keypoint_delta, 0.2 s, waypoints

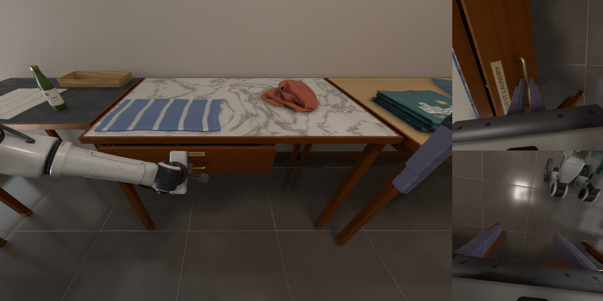R 365 227 185, 0 100 0, -100 0 0, 128. L -145 491 477, 0 66 75, 0 75 -66, 10. Base. Head 0 40. Camera 540, 0 64 77, 100 0 0

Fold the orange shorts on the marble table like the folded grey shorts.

R500500500 L500499507502491508502505495 B500500500
